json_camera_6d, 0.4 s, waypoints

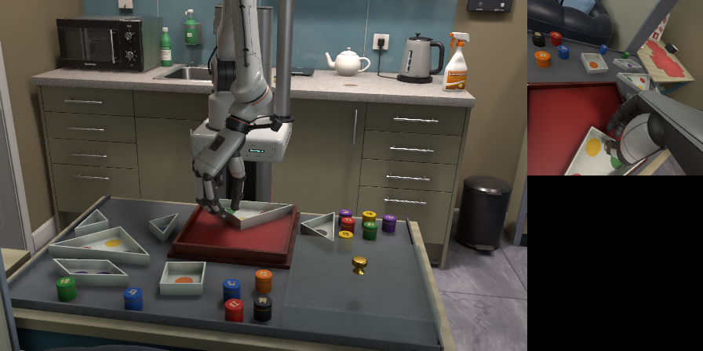R -90 79 1248, 14 88 45, -82 36 -45, 16, tips 22 48 177, 34 85 178, 10 85 178, -14 57 89, -31 56 82. Base. Camera 1363, 2 -93 -36
{"arm": {"position": [-0.090, 0.079, 1.248], "rotation": [0.559, 0.303, -0.772, -0.817, 0.362, -0.449], "gripper": 0.016, "thumb": [0.022, 0.048, 0.177], "index": [0.034, 0.085, 0.178], "middle": [0.010, 0.085, 0.178], "ring": [-0.014, 0.057, 0.089], "little": [-0.031, 0.056, 0.082]}, "base": [0.000, 0.000, 0.000]}

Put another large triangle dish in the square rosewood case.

{"arm": {"position": [-0.158, 0.067, 1.219], "rotation": [0.241, 0.346, -0.907, -0.960, 0.223, -0.170], "gripper": 0.016, "thumb": [0.022, 0.047, 0.177], "index": [0.034, 0.085, 0.178], "middle": [0.009, 0.085, 0.178], "ring": [-0.014, 0.058, 0.094], "little": [-0.030, 0.055, 0.085]}, "base": [0.000, 0.000, 0.000]}
